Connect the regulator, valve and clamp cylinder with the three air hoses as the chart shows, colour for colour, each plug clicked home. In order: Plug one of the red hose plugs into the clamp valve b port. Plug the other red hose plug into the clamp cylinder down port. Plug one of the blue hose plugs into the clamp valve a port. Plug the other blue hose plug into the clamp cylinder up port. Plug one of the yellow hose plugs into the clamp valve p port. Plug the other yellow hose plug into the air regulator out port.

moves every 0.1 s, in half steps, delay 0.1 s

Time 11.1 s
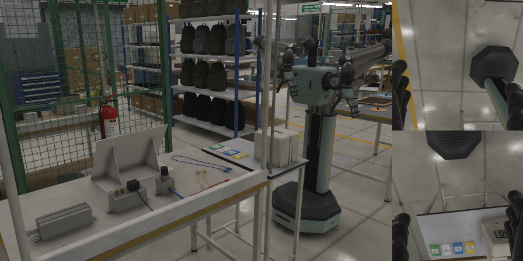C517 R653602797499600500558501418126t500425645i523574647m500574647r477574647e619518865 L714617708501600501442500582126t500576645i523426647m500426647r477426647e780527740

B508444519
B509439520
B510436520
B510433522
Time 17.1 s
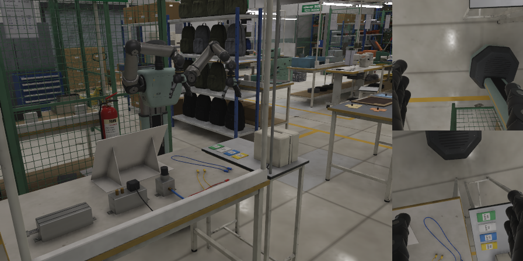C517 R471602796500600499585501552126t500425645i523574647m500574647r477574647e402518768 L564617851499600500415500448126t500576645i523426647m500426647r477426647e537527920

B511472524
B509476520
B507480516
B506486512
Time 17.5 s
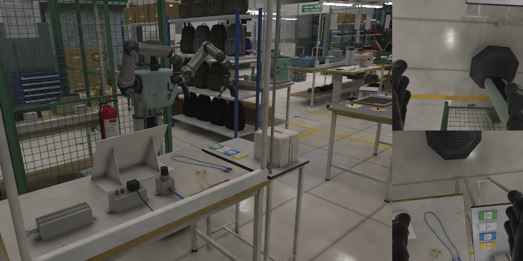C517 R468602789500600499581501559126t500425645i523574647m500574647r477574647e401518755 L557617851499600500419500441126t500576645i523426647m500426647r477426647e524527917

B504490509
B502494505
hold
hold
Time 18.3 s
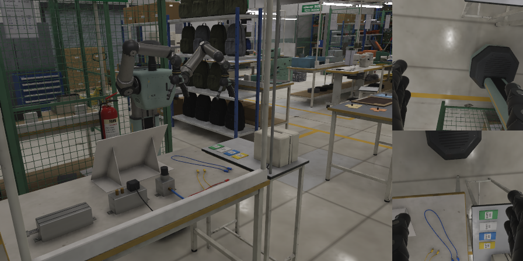C517 R467602787500600499579501561126t500425645i523574647m500574647r477574647e401518750 L554617851499600500421500439126t500576645i523426647m500426647r477426647e519527916

R463488497509488495500
R443478494517490490500
R428472490522494483500
R424472488523502477500
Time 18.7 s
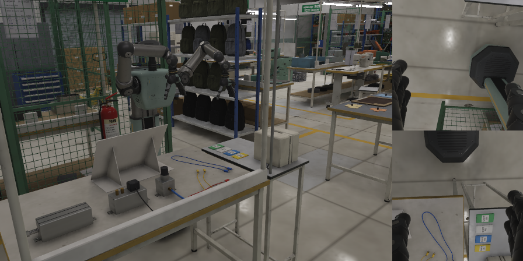C517 R461599786504600506575493565126t500425645i523574647m500574647r477574647e391521744 L554617851499600500421500439126t500576645i523426647m500426647r477426647e519527916

R426476492521510475500e362558452
R441484496515512476500
R460490499507508481500
R480496501503504492500
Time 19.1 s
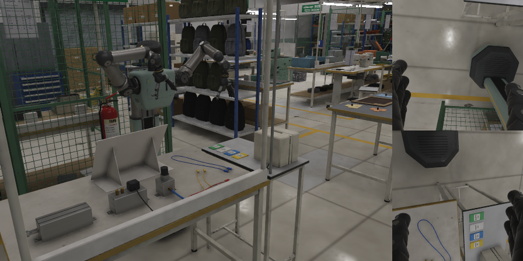C517 R446594785523595520575470559126t500425645i523574647m500574647r477574647e362533733 L554617851499600500421500439126t500576645i523426647m500426647r477426647e519527916

hold
R502500502500500500500
hold
hold
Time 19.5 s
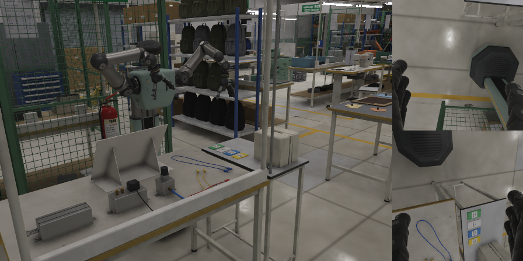C517 R444594785527594521574466557126t500425645i523574647m500574647r477574647e357536732 L554617851499600500421500439126t500576645i523426647m500426647r477426647e519527916

R494490501e500490500 L496488503e502490498
R496476501e500476500 L496474503e502476498
R498460500e502464500 L498460500e500462498
R498450500e502458502 L498450500e497456496
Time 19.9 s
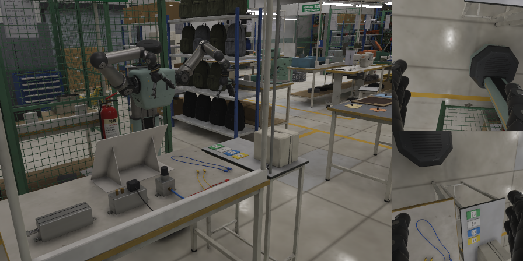C517 R444591785527594521574466557126t500425645i523574647m500574647r477574647e357533732 L554614851499600500421500439126t500576645i523426647m500426647r477426647e519524916

R496452503e500458502 L498450500e497456496
R496460503e502460500 L496456501e500460498
R496460501e502460500 L496458501e502460498
R498458500e502460500 L498458500e502460498
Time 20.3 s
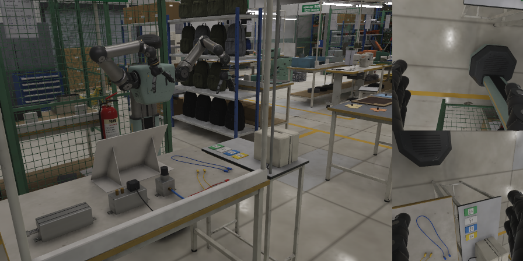C517 R444581785527594521574466557126t500425645i523574647m500574647r477574647e357524733 L554604851499600500421500439126t500576645i523426647m500426647r477426647e519515916

R498462500e502462500 L498462502e502462498
R498464502e502462498 L496464503e504462499
R496472503e501464496 L496472501e508464499
R496486501 L498484500e508480499
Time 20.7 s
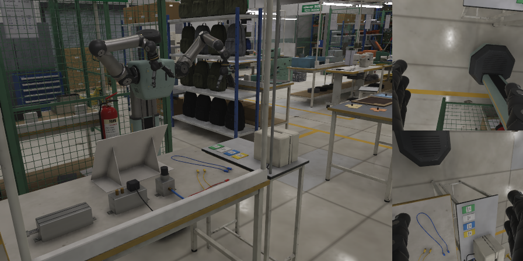C517 R444573785527594521574466557126t500425645i523574647m500574647r477574647e357515732 L554596851499600500421500439126t500576645i523426647m500426647r477426647e519506916

Le504496497
R498498500
hold
hold
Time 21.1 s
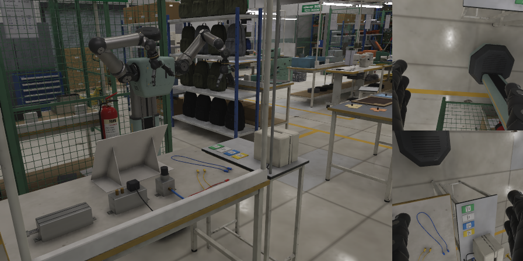C517 R444571785527594521574466557126t500425645i523574647m500574647r477574647e357513732 L554594851499600500421500439126t500576645i523426647m500426647r477426647e520504916

L496498503
B501498500
B504493499
B507487498
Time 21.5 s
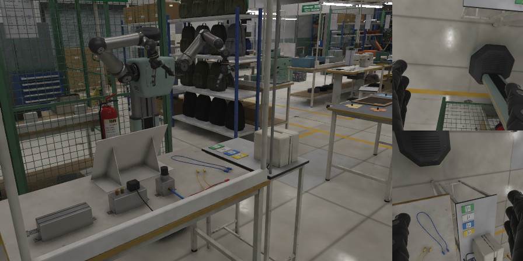C517 R444571785527594521574466557126t500425645i523574647m500574647r477574647e357513732 L554594851499600500421500439126t500576645i523426647m500426647r477426647e519504916

B510482498
B513476497
B516471496
B519466495
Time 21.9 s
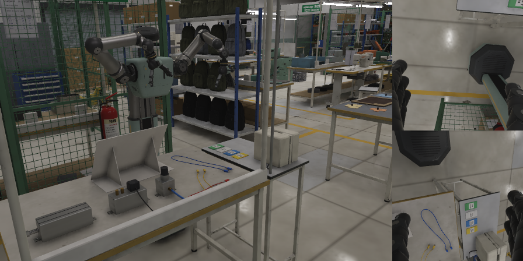C517 R440571777527594521575466557126t500425645i523574647m500574647r477574647e352513724 L551594842499600500420500440126t500576645i523426647m500426647r477426647e516504907

B521462495
B523457495
B525453494
B528449493
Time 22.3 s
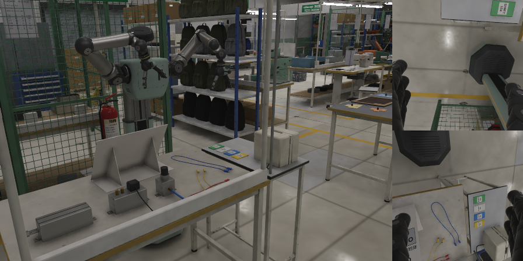C517 R432571759528594520576466556126t500425645i523574647m500574647r477574647e343513708 L543594823499600500419500441126t500576645i523426647m500426647r477426647e510504888

B529447493
B531444492
B532441492
B533439492
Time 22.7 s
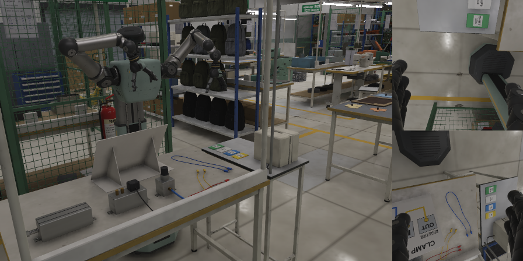C517 R419571734528594520577466554126t500425645i523574647m500574647r477574647e329513686 L531594796499600501418500443126t500576645i523426647m500426647r477426647e500504862

B533438492
B535436491
B535437492
B535436492
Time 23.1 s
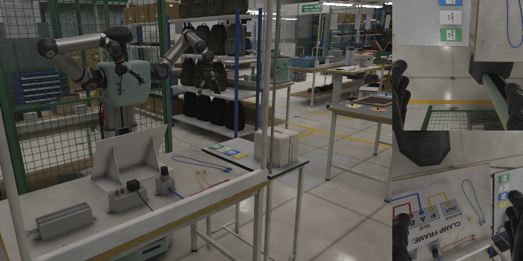C517 R403571706529594519578466552126t500425645i523574647m500574647r477574647e312513659 L517594764499600500417500445126t500576645i523426647m500426647r477426647e487504832

B534436492
B534437491
B533439492
B533439492
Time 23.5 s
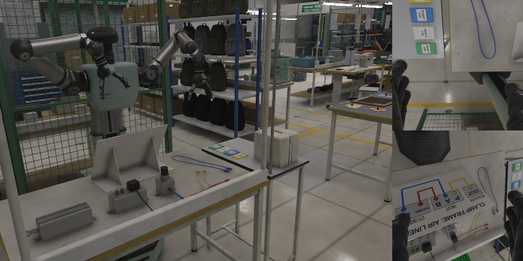C517 R386571677529594518579466550126t500425645i523574647m500574647r477574647e294513633 L502594733499600501415500447126t500576645i523426647m500426647r477426647e474504801

B531442492
B529447493
B528450493
B526453494
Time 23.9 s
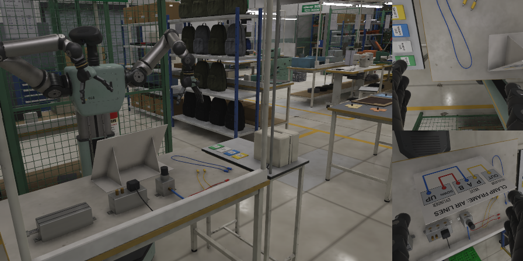C517 R370571651530594518581465548126t500425645i523574647m500574647r477574647e277513610 L487594704500600501414500449126t500576645i523426647m500426647r477426647e460504773

B524456494
B522460495
B519464495
B516470496
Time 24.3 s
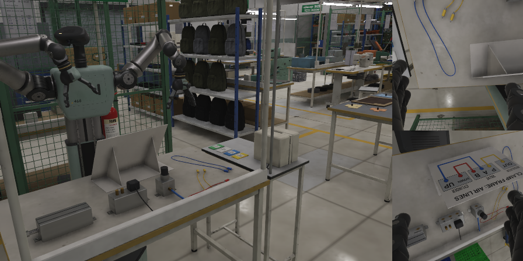C517 R358571632530594517581466547126t500425645i523574647m500574647r477574647e264513592 L476594683500600501413500450126t500576645i523426647m500426647r477426647e450504752

B514475497
B511481498
B508485498
B505491498
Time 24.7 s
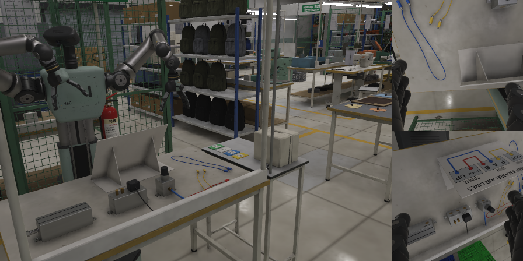C517 R350571621530594517582465546126t500425645i523574647m500574647r477574647e256513582 L468594670500600501413500451126t500576645i523426647m500426647r477426647e444504740

hold
hold
hold
hold
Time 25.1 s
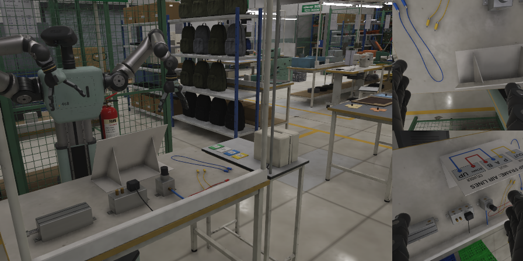C517 R348571618530594517582466546126t500425645i523574647m500574647r477574647e254513580 L467594668500600501413500452126t500576645i523426647m500426647r477426647e442504737

hold
hold
hold
hold
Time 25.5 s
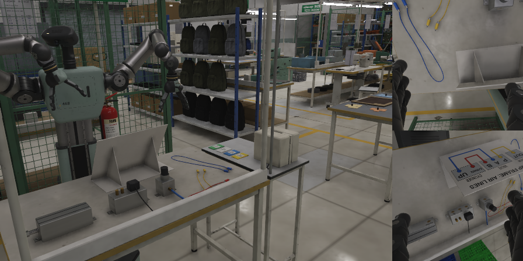C517 R349571619530594517582466546126t500425645i523574647m500574647r477574647e255513580 L467594668499600501413500452126t500576645i523426647m500426647r477426647e443504737

hold
E502500
E516503
E543509
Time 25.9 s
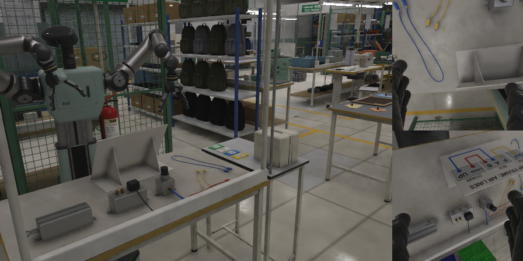C517 R349571619530594517582466546126t500425645i523574647m500574647r477574647e255513580 L467594668499600500413500451126t500576645i523426647m500426647r477426647e443504737

E576516
E607523
E630528
E644531
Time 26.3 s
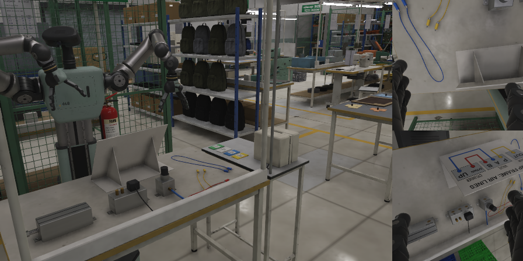C517 R349571619530594517582466546126t500425645i523574647m500574647r477574647e255513580 L467594668499600501413500451126t500576645i523426647m500426647r477426647e443504737

E645532
E634529
E611524
E577517
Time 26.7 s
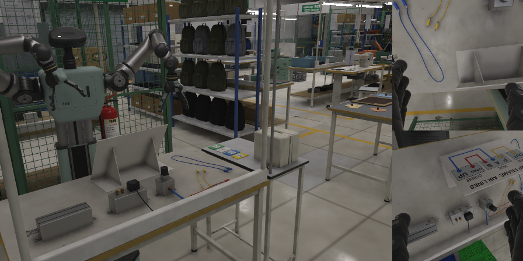C517 R349571619530594517582466546126t500425645i523574647m500574647r477574647e255513580 L467594668499600501413500451126t500576645i523426647m500426647r477426647e443504737

E543510
hold
hold
hold
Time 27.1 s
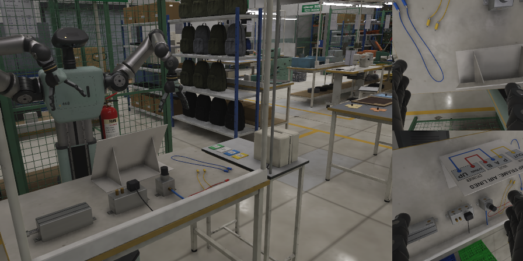C517 R349571619530594517582466546126t500425645i523574647m500574647r477574647e255513580 L467594668499600501413500451126t500576645i523426647m500426647r477426647e443504737

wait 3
Li500499500r500499500
Li500493497r500493497
Li500486493r500486493
Li500482490r500482490
Li500479486r500479486
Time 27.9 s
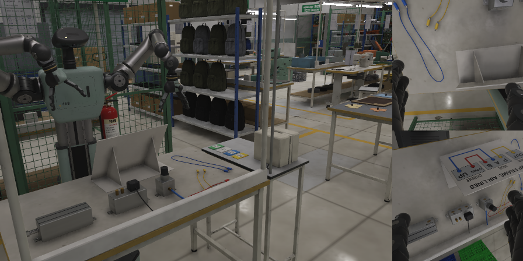C517 R349571619530594517582466546126t500425645i523574647m500574647r477574647e255513580 L467594668499600501413500451126t500576645i523420644m500426647r477420644e443504737

Li500484489r500484489
hold
Li500495496r500495496
hold
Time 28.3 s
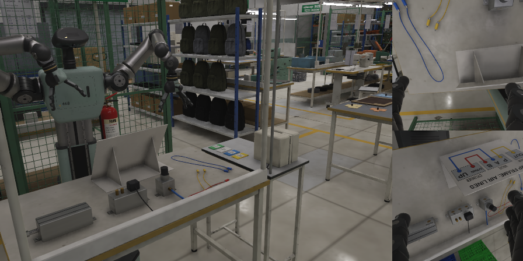C517 R349571619530594517582466546126t500425645i523574647m500574647r477574647e255513580 L467594668499600501413500451126t500576645i523398630m500426647r477398630e443504737

R498502501 L498502501i500499499r500499499
R498514501e502516499 L498512501e500514497
R496530501e500534500 L497530500e500532497
R496542501e500544500 L496542501e502542499
R498544501e502544499 L496544501e502544499
